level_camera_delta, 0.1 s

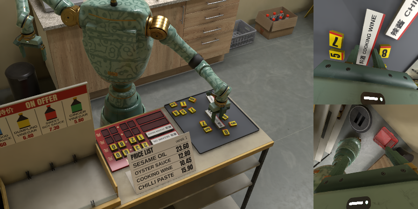R -627 1040 1479, 0 100 0, -97 0 22, 110. L 370 1314 1308, 0 100 0, 89 0 45, 39. Base. Camera 2140, 2 68 73, 100 -3 0

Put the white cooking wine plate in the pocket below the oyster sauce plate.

R500500500 L498483500500499500490 B500500500
